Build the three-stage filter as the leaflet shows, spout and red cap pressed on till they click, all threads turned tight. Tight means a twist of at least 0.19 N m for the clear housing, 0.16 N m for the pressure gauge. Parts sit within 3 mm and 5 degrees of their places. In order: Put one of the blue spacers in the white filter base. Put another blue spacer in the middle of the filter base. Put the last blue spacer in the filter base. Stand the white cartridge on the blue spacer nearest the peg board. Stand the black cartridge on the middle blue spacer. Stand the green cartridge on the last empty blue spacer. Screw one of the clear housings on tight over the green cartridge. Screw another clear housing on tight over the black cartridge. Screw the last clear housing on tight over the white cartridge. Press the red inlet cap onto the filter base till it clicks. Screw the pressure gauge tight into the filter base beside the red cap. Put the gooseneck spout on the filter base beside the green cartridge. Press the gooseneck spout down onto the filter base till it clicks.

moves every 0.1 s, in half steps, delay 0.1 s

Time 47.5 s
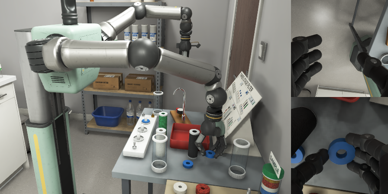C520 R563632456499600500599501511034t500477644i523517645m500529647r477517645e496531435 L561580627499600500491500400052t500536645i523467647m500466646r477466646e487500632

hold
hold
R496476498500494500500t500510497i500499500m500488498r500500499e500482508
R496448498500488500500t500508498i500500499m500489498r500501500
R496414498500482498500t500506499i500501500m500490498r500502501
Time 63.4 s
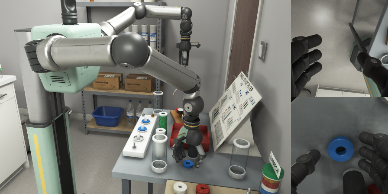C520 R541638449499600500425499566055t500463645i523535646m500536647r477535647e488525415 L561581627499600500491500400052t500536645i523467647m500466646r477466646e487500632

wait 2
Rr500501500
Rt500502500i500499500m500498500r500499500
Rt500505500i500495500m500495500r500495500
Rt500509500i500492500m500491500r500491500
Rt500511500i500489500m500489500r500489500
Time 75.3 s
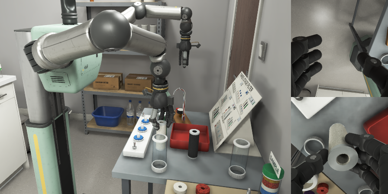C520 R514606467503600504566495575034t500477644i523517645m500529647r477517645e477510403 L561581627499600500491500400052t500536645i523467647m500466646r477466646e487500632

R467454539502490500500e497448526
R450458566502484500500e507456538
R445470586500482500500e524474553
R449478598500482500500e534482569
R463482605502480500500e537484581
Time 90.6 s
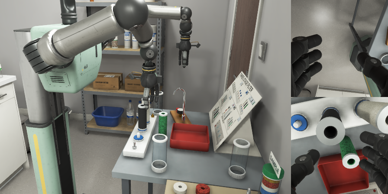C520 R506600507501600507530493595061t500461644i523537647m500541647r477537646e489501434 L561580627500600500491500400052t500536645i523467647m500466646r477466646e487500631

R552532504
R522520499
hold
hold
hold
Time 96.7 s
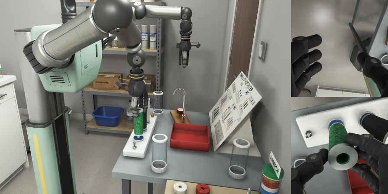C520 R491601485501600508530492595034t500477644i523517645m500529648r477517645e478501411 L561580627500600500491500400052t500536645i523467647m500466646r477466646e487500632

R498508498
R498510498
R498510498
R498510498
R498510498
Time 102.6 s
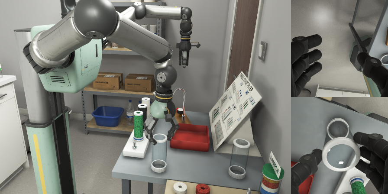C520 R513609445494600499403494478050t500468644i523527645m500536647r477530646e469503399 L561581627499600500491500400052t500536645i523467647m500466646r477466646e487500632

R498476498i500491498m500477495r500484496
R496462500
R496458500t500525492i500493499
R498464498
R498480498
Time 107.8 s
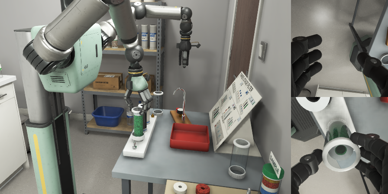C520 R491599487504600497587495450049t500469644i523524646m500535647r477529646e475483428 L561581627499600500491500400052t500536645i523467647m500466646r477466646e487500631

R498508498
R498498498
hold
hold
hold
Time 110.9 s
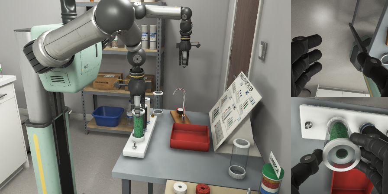C520 R491600485501600506510494599049t500469644i523523645m500536647r477529646e479502412 L561580627500600500491500400052t500536645i523467647m500466646r477466646e487500631

R496500500500614500500
R498500498500596500500
R498500498502574500500e506504510
R498500496502544498500
R500500494500514498500
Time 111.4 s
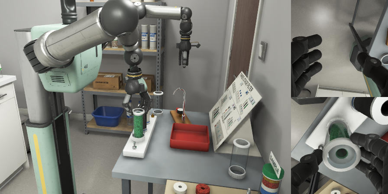C520 R490600486505600503586495551049t500469644i523524645m500536647r477529647e482503415 L561581627499600500491500400052t500536645i523467647m500466646r477466646e487500631

hold
hold
R498498498500500500500
hold
hold
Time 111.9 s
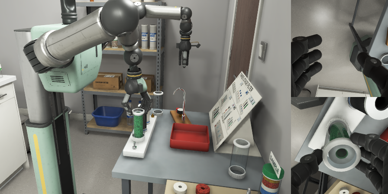C520 R490600486505600502589495545049t500469644i523523645m500535647r477529647e482503415 L561580627500600500491500400052t500536645i523467647m500466646r477466646e487500631

hold
R496498498500500500500
hold
Rt500524493i500493498m500477494
hold
Rt500517496i500495499m500483497r500490498
R498500496t500505499i500499500m500495500r500497500
R498500494500498498500t500500499i500501500m500501500r500501500
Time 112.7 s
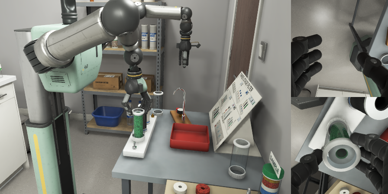C520 R490600486505600502589495546049t500469644i523524645m500536647r477529647e482503416 L561581627499600500491500400052t500536645i523467647m500466646r477466646e487500632

R498500494t500499500
R500498494500494500500i500501500r500501500
R500482494500472500500t500499500m500501500r500501500
R500470494500446500500t500497500i500503500m500503500r500503500
R500476496500420500500t500493500i500510500m500506500r500508500
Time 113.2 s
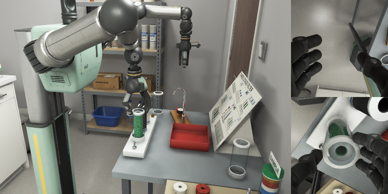C520 R491598486505600503581495559054t500466644i523527645m500538647r477531647e481503415 L561581627499600500491500400052t500536645i523467647m500466646r477466646e487500632

R500492500500402500500t500492500i500513501m500506500r500508500e492492494
R502500500498392500500m500503500e496492498
R502498500498388500500m500500499
R500498498498390500500m500498500
R500500498498390500500m500498500e500490508
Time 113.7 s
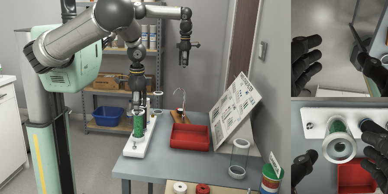C520 R491596486500600505500495600066t500459644i523539646m500543647r477539647e479500413 L561581627499600500491500400052t500536645i523467647m500466646r477466646e487500631

R500500498498388500500m500498500
R502498500500390500500m500498500
R502498500500388500500e503486518
R500500498498390498500
R500500498498390498500
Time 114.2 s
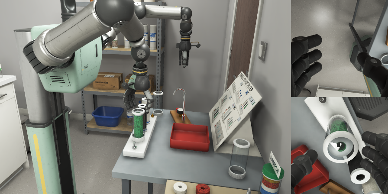C520 R492597485496600502409495541064t500458644i523539646m500540647r477540647e479496417 L561580627499600500491500400052t500536645i523467647m500466646r477466646e487500632

R500504500498394500500e505486522
R500518500500412500500
R498526498500432498500
R498518498500464498500
hold
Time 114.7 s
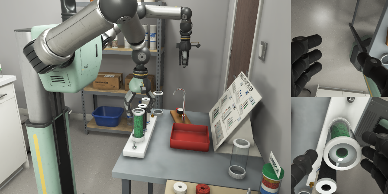C520 R493601485496600498404496473064t500458644i523539646m500540647r477540647e481495421 L561581627499600500491500400052t500536645i523467647m500466646r477466646e487500632

R498498498500500500500
hold
Rt500502500i500498500m500498500r500498500
Rt500506500i500494500m500494500r500494500
R498498496t500509500i500491500m500491500r500491500
R496498496500502500500t500511500i500489500m500500499r500489500
Rt500505501i500498501m500499500r500498500
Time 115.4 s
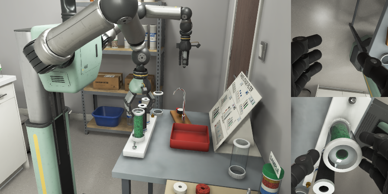C520 R493601485496600498404496471057t500463645i523535646m500538647r477535647e481495421 L561581627499600500491500400052t500536645i523467647m500466646r477466646e487500632

Rt500504499i500500499m500496499r500499499
Rt500513497i500496499m500490499r500493498
Rt500523492i500490497m500485497r500487496
R498498498500506500500i500490498r500487497
R498498496500528500500t500525492i500489498m500480497r500482497
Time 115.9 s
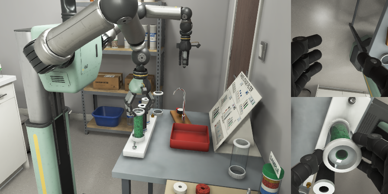C520 R493601485496600498404496473049t500470644i523525645m500537646r477531646e481495421 L561581627499600500491500400052t500536645i523467647m500466646r477466646e487500632

R496498494502556500500i500491499e498506490
R496498494502584498500r500482496
R496500494500600498500
R496500494500608500500
R496500494502610500500e497516482
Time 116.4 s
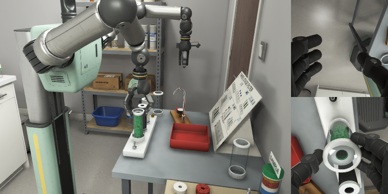C520 R492601485496600501408496539049t500470644i523524646m500536647r477531647e481498418 L561580627500600500491500400052t500536645i523467647m500466646r477466646e487500632

R496500494502610500500
R496500496500610500500
R496500496500610498500e500510494
R496500496500610498500
R494500498500610500500
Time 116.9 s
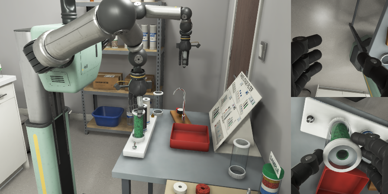C520 R491601485499600504486496599049t500470644i523524646m500537647r477531647e480502413 L561581627499600500491500400052t500536645i523467647m500466646r477466646e487500631

R496500498500612500500e506508502
R496500498500608500500
R496500498500606500500
R498500498500590498500e506502508
R498500496500566498500
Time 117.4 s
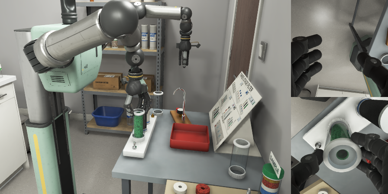C520 R490601486502600503576496565049t500470644i523524646m500537647r477531647e481505414 L561581627499600500491500400052t500536645i523467647m500466646r477466646e487500631

R498500494500536500500
R498500494500512500500
hold
hold
R498498498500500500500
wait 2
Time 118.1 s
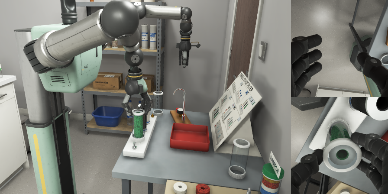C520 R490601486503600503589496545049t500470644i523524646m500536647r477531647e482505414 L561581627499600500491500400052t500536645i523467647m500466646r477466646e487500631

hold
R498498498500500500500
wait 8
R498500496t500513497i500496499m500490499r500491499
R498500492498498498500t500501500i500499500m500499500r500499500
Rt500499500i500501500m500501500r500501500
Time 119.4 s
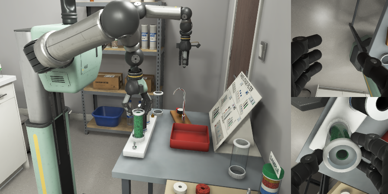C520 R490601486503600503589496546050t500469644i523525646m500537647r477531647e482505415 L561580627500600500491500400052t500536645i523467647m500466646r477466646e487500632

R500498492498496500500
R500484492500478500500t500499500i500501500m500501500r500501500
R500470494500454500500
R498476496500428500500t500495500i500504500m500504500r500505500
R498490498500410500500t500491500i500512500m500507500r500508500e492488498
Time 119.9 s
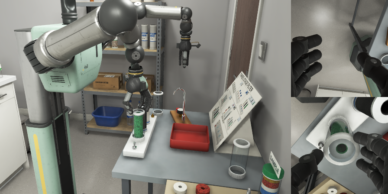C520 R491597485502600503574496567054t500467645i523528646m500539647r477533647e481503414 L561580627499600500491500400052t500536645i523467647m500466646r477466646e487500631

R500498500500402500500t500492500m500505499
R502498500498398498500
R502500498498394498500m500499500
R502500498500396500500m500498500e498490506
R500498498500396500500m500497500
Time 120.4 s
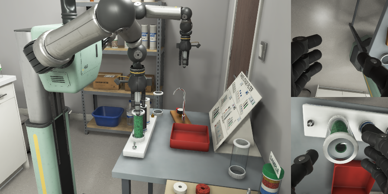C520 R491597485499600504490496599067t500459645i523539647m500544647r477540647e479501413 L561581627499600500491500400052t500536645i523467647m500466646r477466646e487500631

R500498498500396500500m500497500
R500500498498396500500
R500500498498396498500e501484516
R500500500500396498500
R500502498500402500500
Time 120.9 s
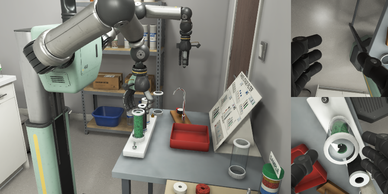C520 R492597485497600501412496547064t500459645i523540647m500541647r477540647e479497416 L561581627499600500491500400052t500536645i523467647m500466646r477466646e487500632

R500514498500416500500
R500526498500436500500e511500518
R498520498500464500500e508502514
hold
hold
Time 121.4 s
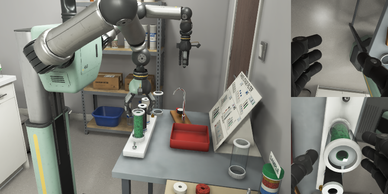C520 R493601485496600499401496491064t500459645i523540647m500541647r477540647e481496420 L561581627499600500491500400052t500536645i523467647m500466646r477466646e487500631

R498498498
Rt500502500i500498500m500498500r500498499
Rt500505500i500495500m500495500r500495499
Rt500509500i500491500m500492500r500492500
Rt500511500i500489500m500489500r500490500
Rt500511500i500490500m500501500r500489500
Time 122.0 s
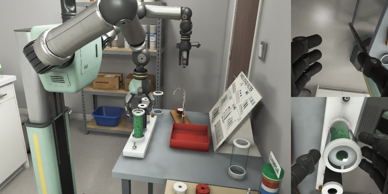C520 R492601485496600500400496491055t500464645i523534647m500538647r477534646e481497419 L561581627499600500491500400052t500536645i523467647m500466646r477466646e487500632

R498498498500502498500t500503499i500500499m500497499r500500499
Rt500512497i500498499m500491499r500496499
R498500498500500500500t500521493i500493498m500484497r500490497
R498498498500504500500t500522492i500491498m500484497r500488497
R498498496500524500500t500525491i500489497m500479496r500483496
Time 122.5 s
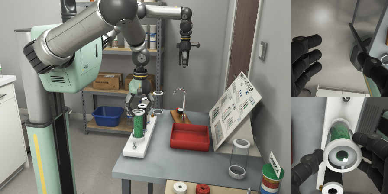C520 R493601485496600499400496492049t500470644i523526645m500537647r477532646e481497419 L561581627499600500491500400052t500536645i523467647m500466646r477466646e487500631

R496498496500546500500i500491498r500483497
R496498496500572500500t500524492
R496498494502588500500e497512484
R496498496502580498500
R496498496500564498500
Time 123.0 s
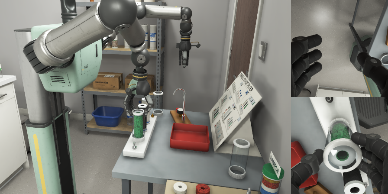C520 R492601484496600502412496547049t500470644i523525645m500537647r477531647e481499417 L561580627499600500491500400052t500536645i523467647m500466646r477466646e487500632

R498498496500548500500
R498498496500534500500
R498498496500530500500
R498498496500528498500
R498498496500526498500
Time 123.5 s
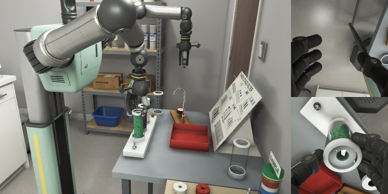C520 R491601484497600503437496578049t500470644i523525645m500537647r477531647e480501414 L561581627499600500491500400052t500536645i523467647m500466646r477466646e487500632

R498498496500524500500
R500498496500516500500
hold
hold
hold
R498498496498504500500
